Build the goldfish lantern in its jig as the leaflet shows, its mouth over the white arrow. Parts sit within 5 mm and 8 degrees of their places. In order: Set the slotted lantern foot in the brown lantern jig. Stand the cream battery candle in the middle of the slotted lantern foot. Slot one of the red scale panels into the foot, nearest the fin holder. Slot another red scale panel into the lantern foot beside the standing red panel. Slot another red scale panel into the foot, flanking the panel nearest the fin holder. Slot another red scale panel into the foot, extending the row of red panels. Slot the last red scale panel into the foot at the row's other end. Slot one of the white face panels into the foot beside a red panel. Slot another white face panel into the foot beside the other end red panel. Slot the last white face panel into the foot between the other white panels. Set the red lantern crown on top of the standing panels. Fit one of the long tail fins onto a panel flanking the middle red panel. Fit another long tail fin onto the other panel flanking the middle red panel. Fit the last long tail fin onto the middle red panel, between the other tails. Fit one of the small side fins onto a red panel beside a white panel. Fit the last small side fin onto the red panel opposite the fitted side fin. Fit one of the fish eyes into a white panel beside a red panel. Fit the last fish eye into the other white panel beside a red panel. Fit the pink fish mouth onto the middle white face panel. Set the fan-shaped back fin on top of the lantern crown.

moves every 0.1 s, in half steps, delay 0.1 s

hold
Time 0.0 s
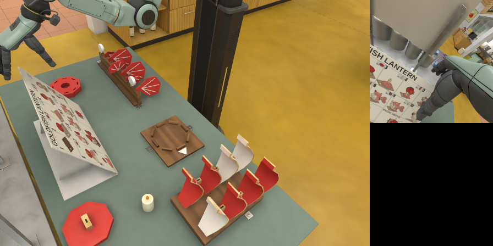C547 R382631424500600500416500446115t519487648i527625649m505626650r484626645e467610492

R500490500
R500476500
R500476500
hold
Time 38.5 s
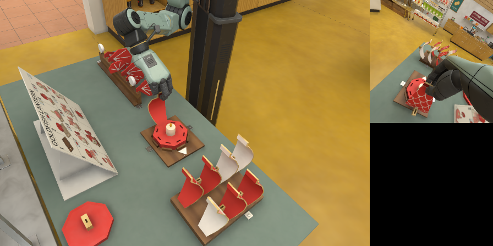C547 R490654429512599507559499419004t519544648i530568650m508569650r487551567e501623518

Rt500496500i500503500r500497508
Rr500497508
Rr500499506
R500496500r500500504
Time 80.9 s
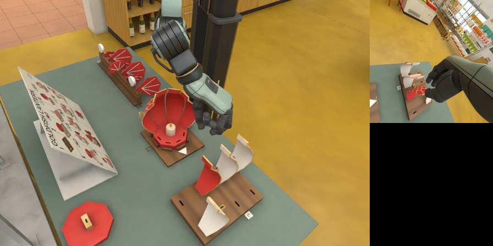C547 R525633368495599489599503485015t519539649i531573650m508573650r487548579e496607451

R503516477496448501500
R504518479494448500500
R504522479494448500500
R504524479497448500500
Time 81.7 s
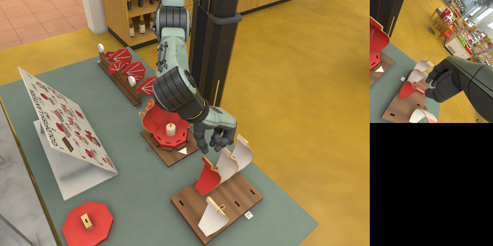C547 R528643358506598484581505558015t519539649i531573650m508573650r487548579e498590431

R499516499
R499504501499500501500
R500502500
hold
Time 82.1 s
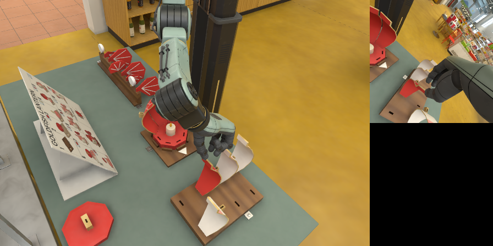C547 R527646358506598483580505560015t519539649i531573650m508573650r487548579e498590431

hold
hold
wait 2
R499500501
hold
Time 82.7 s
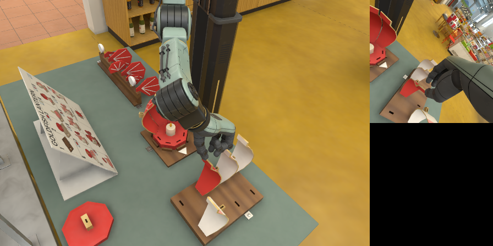C547 R527647358506598483580506560015t519539649i531573650m508573650r487548579e498590431

R499498501
hold
hold
hold
R499516499
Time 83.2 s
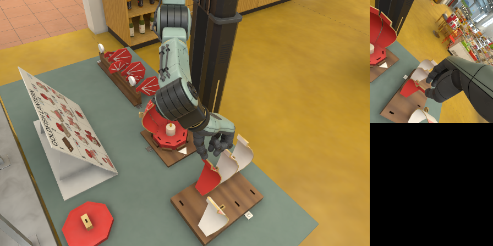C547 R527646358506598483580506560015t519539649i531573650m508573650r487548579e498590431

R497530497501500499500
R496538499
R496538499t500502500i500497500m500498500
R497528500t500505500i500494500m500495500
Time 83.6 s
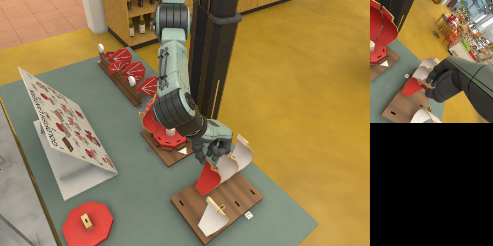C547 R527653357507598484580505560015t519539649i531573650m508573650r487548579e498589430

R500514500t500505500i500493500m500495500
R499506499501500499500t500505500i500493500m500495500
R496504499t500505500i499494499m500495500
R493504496503500497500t500500499i499498499m500495500
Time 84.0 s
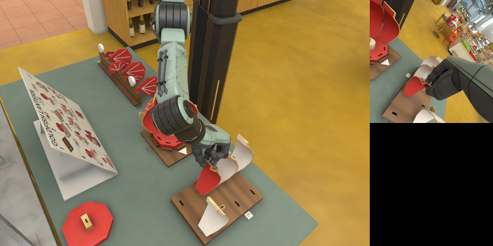C547 R526656357507598484580504560002t519544649i531565651m508566650r487548579e497587429

R493502496501500496500t501504499i499497499m500499499
Rt501509497i499495499m500498498r500501498
Rt501514496i499493498m500497498r500500496
R500500500m499496498
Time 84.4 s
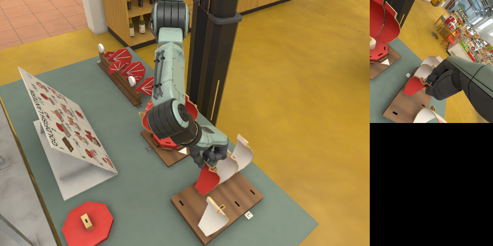C547 R525657356509598485580502560001t519544649i531564651m508566650r487549578e496586427

Rt501513496m499495497r500500497
Rr500500497
Rm500495498r500500497
Rr500501497
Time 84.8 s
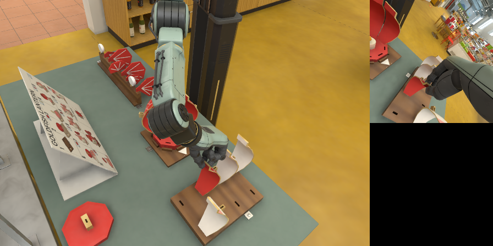C547 R525657356509598485580502560000t519545649i531564651m508565649r487548573e496586427

R500492500r500501497
R500480500
R500470500r500501497
R499466501
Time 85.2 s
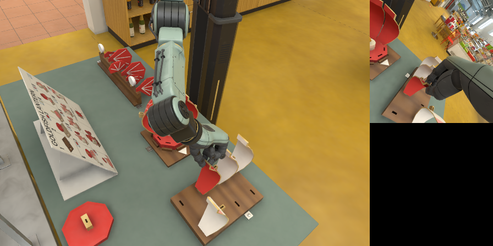C547 R525653356509598485580502560000t519545649i531564651m508565650r487550570e496586428

R491462503501510499500
R482458504501526499500r500502499
R473458510501538499500
R466462514501546499500
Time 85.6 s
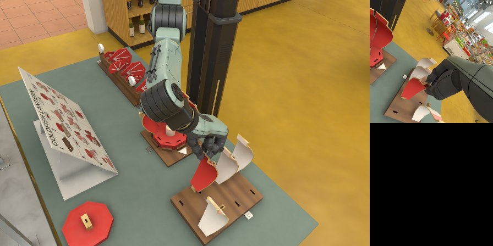C547 R523645357508598484587501549000t519545649i531563651m508565650r487551568e495590431

R462466515501552499500
R462472515501554499500
R463476517501554499500
R463482520501556499500
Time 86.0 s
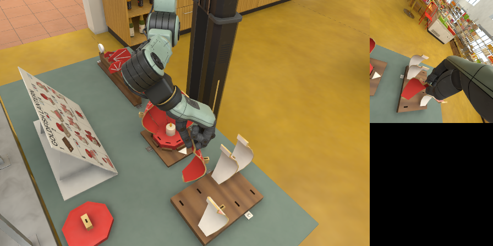C547 R513637361501599483600500507000t519545649i531563651m508565650r487552568e489603445

R463486522501556499500
R466490525499554499500
R466494525499554499500
R466498528500554500500
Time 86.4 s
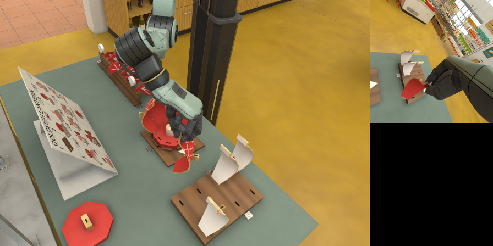C547 R506635365496599483595499470000t519545649i531563651m508565650r487552568e488610456

R464500529500554500500
R466504531500554500500
R467504532500554500500
R466506534499554501500
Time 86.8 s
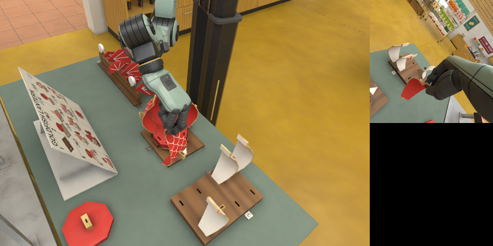C547 R497635373490599487571498430000t519545649i531563651m508565650r487552568e489618473

R464506535499554501500
R466506537499552501500
R467508535497552503500
R469508534497554503500
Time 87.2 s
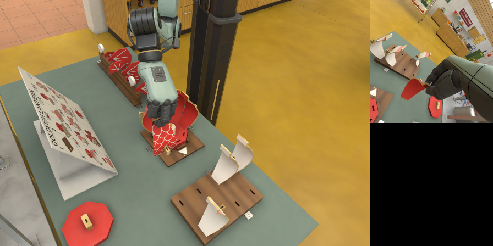C547 R490636380486599490542497409000t519545649i531563650m508565650r487552568e491621484

R473508535499554501500
R476508535500554503500
R479510535500554503500
R486512534500554503500
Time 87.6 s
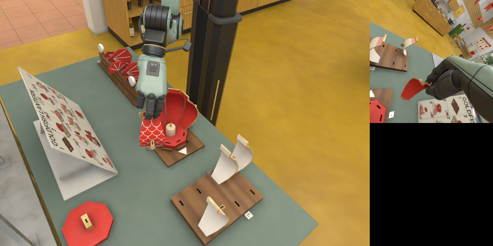C547 R484638388482598496501496400000t519545649i531563651m508565650r487552568e494623495

R488512534500554503500
R491512534501554501500
R496514533501552501500t503513496
R500516534501552501500
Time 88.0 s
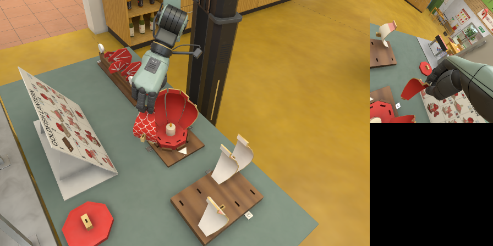C547 R481640396482598503461495408000t519545649i531563651m508565650r487552568e495623500

R503516534501554499500
R507518535501554499500
R511518534503546500500
R517518528503530500500
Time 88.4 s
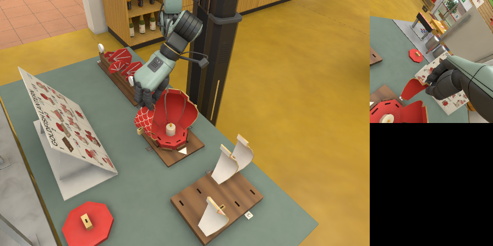C547 R482644405486598510425495434000t519545649i531564651m508565650r487552568e496623500

R517514520503514500500
R510510510503504500500
hold
hold
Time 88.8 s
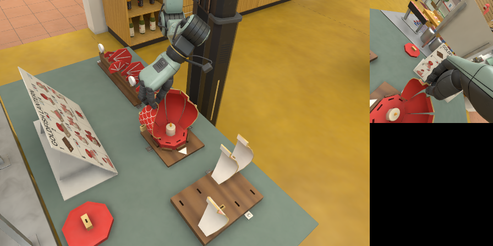C547 R484646407486598511421496439000t519545649i531564651m508565650r487552568e496623500

hold
hold
R508500506499504501500
R514500509496508504500
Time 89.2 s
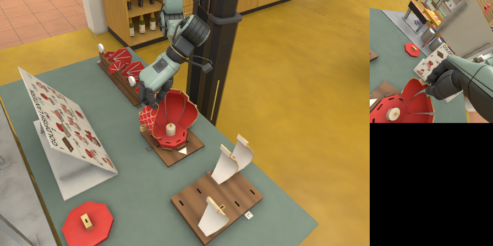C547 R485646408486598511420496440000t519545649i531564651m508565650r487552568e496623500

R515500510496508507500
R514500509497506506500
R508502506499504501500
hold
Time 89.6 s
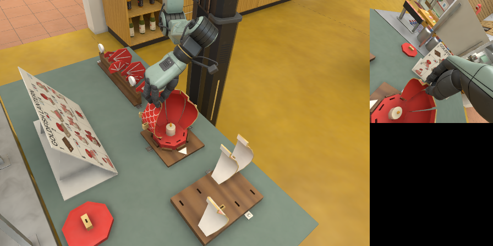C547 R488647409483598509418491444000t519545649i531564651m508565650r487552568e496623501

R500504500
hold
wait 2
R499502499
R499504499
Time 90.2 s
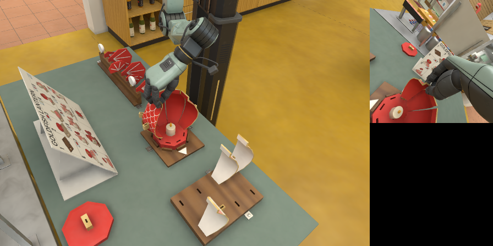C547 R488647409483598509418491444000t519545649i531564651m508565650r487552568e496623501

R500508500
R500510500
R500506500
R499502501
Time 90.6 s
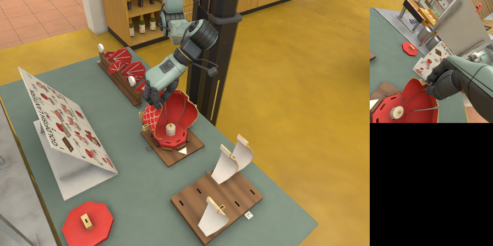C547 R488649409483598510418491444000t519545649i531564651m508565650r487552568e496623502

R499502501
hold
hold
hold
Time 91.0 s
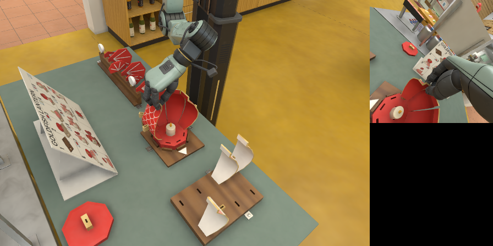C547 R488649409483598509418491444000t519545649i531564651m508565650r487552568e496623502

R500506500
R501514501
R501518501
R500516500
R500512500
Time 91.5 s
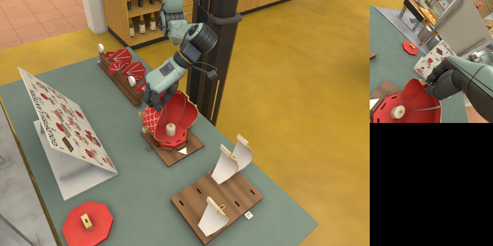C547 R488652409483598509418491444000t519545649i531564651m508565650r487552568e496623503

hold
hold
Rt503510497i499496498m499496498
Rt501503499i500499499m500499499
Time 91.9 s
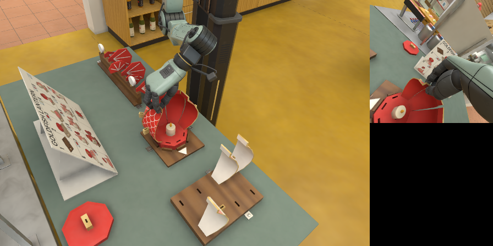C547 R488653409483598509418491444000t519545649i531564651m508565650r487552568e496623503

Rt500499500i500501500m500501500
hold
Rt500499500m500501500
Rt500499500i500501500m500501500
Rt500497500i500503500m500503500
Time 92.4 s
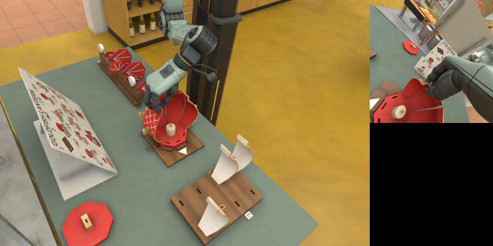C547 R488653409483598509418491444004t519543649i531565651m508567650r487552568e496623503

Rt500494500i500508500m500506500r500498503
Rt501496500i499508500r500497507
R500496500i499505500r500497508
R501484501t500501500r500499507
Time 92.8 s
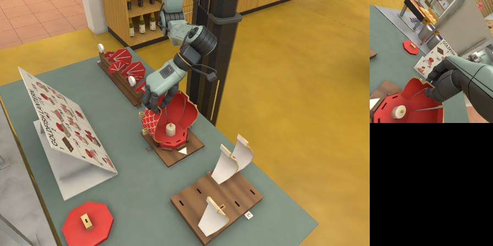C547 R488653409483598509418491444014t519538649i531572650m508572650r487550571e496623503

R501470501t500501500r500500505
R501460501r500500503
R501456501
R500460500
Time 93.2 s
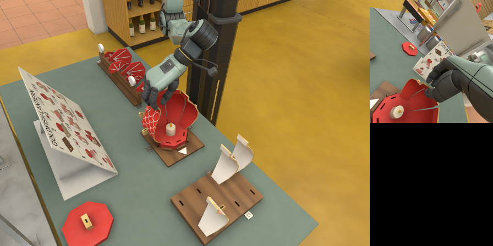C547 R488648410483598509418491444015t519539649i530574650m508573650r487549579e496623502

R500470500
R500484500
hold
hold
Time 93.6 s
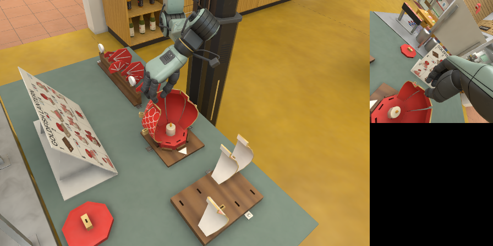C547 R488641410483598509418491444015t519539649i530574650m508573650r487549579e497623499

hold
B496500503
B485500512
B472499524
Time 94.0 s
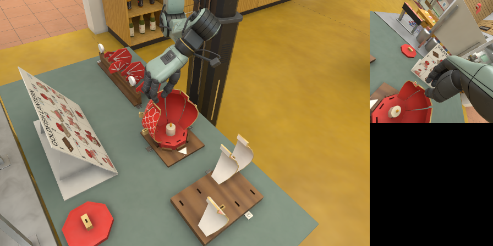C547 R490641410484598509418492443015t519539649i530574650m508573650r487549579e498623499

B462499533
R511498503 B454498539
B448498544
B447498544
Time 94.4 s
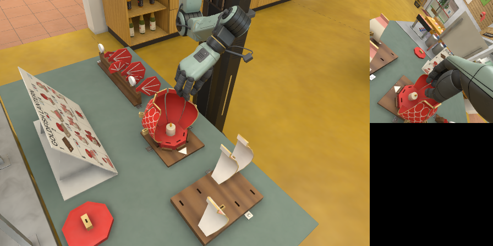C547 R518641416482598508425492435015t519539649i530574650m508573650r487549579e513623504

B450498542
B457498538
B466499529
R496500498500500500500 B477499518
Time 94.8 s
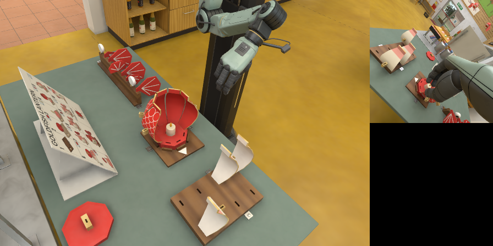C547 R552641427481598505434491425015t519539649i530574650m508573650r487549579e537623516

B490500508
R494500497
R494502497
hold
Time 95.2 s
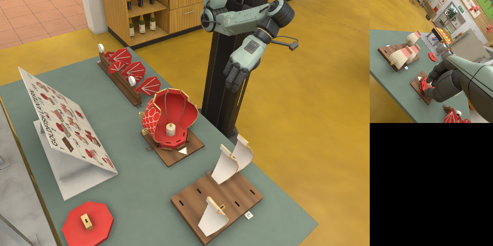C547 R554641428481598505435491425015t519539649i530574650m508573650r487549579e540623517

hold
hold
hold
hold
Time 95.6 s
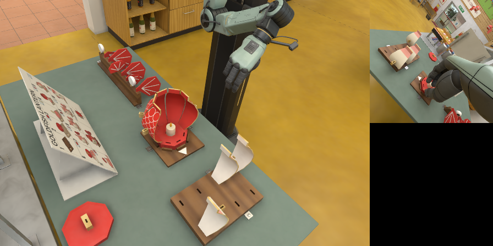C547 R555641428481598505435491425015t519539649i530574650m508573650r487549579e540623517

R493490479499500498500
R490478458498502497500
R487472432497504495500
R481472410494504494500
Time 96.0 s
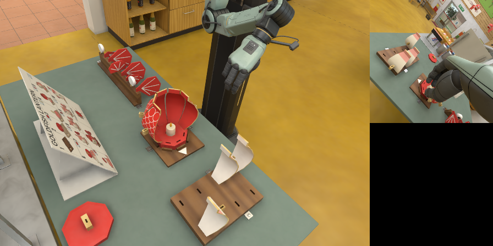C547 R553638422483598504434492425015t519539649i530574650m508573650r487549579e541623513

R477474398492502493500
R476478396492502493500
R476480396492504493500
R479482397492504493500
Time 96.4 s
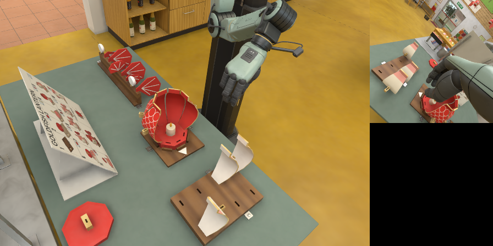C547 R548632397489599499431492428015t519539649i530574650m508573650r487549579e546618493

R480486396491504492500
R479490395488504491500
R478494395488506491500
R478496395487506489500
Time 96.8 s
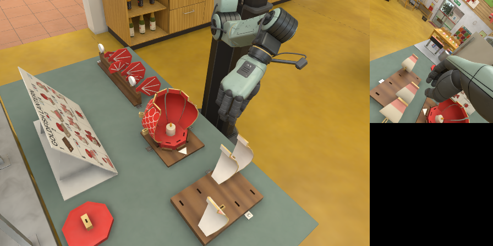C547 R543630373496600494428493431015t519539649i530574650m508573650r487549579e546611477

R476498396482506485500
R472500398481508483500
R469508400481508483500
R467518401481508483500
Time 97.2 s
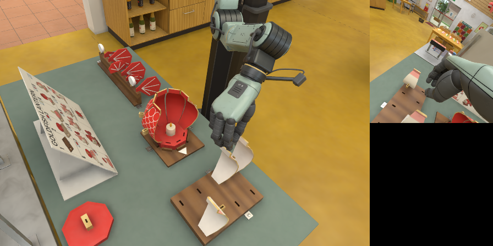C547 R539630353505599484424494435015t519539649i530574650m508573650r487549579e544606467

R467530406483506487500
R470538411484504488500
R474548425485504490500
R479552438489502493500
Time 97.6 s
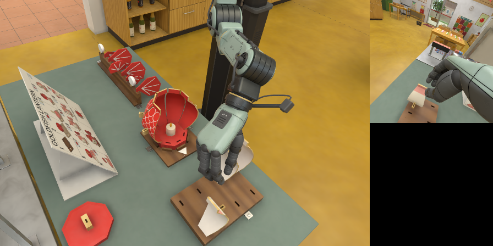C547 R532637332514595474421495439015t519539649i530574650m508573650r487549579e540597455

R486548464
R495536487495500498500
R500522500
R501510502
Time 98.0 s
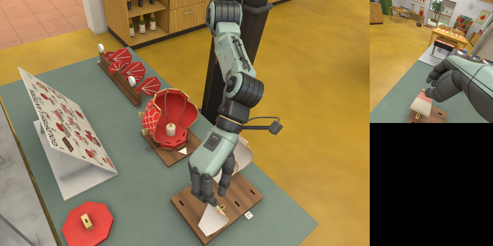C547 R529646325517594470421495439015t519539649i530574650m508573650r487549579e538592449

hold
R500502500
hold
hold
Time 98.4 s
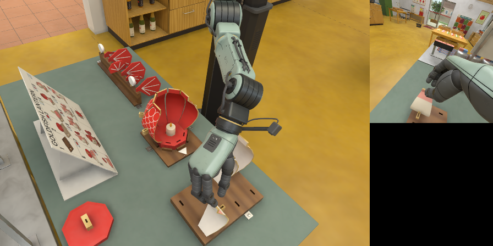C547 R529647325517594469421495440015t519539649i530574650m508573650r487549579e538592450

R498514501
R496530500
R494538497
R494538497502502499500t500502500i500497500m500498500
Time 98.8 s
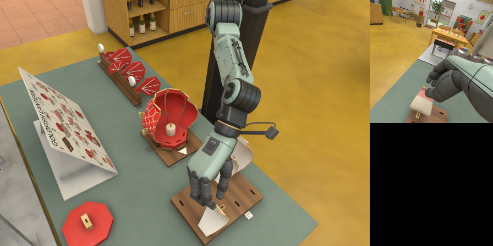C547 R529652324517594470421495439015t519539649i530574650m508573650r487549579e538591449

R496528498t500506500i500493500m500495500
R497514499500500500500m500495500
R497506499t500505500i500493499m500495500
R495506498501500497500t500505500i500494500m500495500
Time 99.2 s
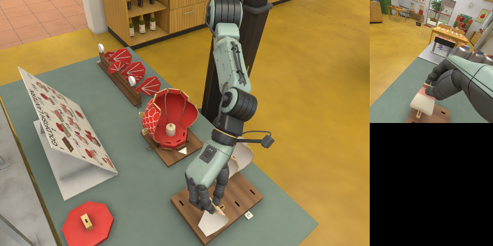C547 R528656324517594470420495440003t520545649i531567650m508568650r487549579e537589447

R494504497502500496500t500501500i500498500m500494500
R494504497502500496500t500504498i499498498m500499499
R496502498t501509497i499496498m499498498r500500498
Rt501514495i499495498m499497497r500500496
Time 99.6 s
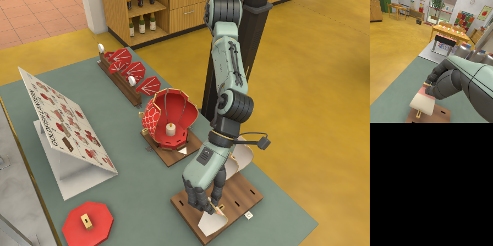C547 R527657323519594471420498440001t519545649i531565650m508566650r487549579e536587445

Ri499494498
Rm500495497r500500497
R500496500i499493498r500500497
R500486500r500500497
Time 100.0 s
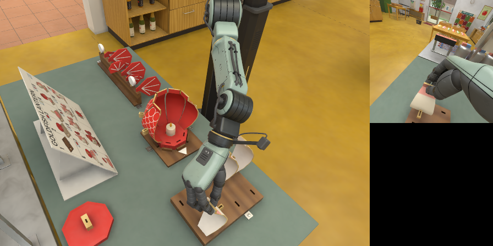C547 R527657323519594471420498440000t519546648i531565650m508566649r487549575e536587445

R500474500r500501497
R500468500r500501497
R499464503502502499500
R494456517501512502500t502512496m499495498r500501497
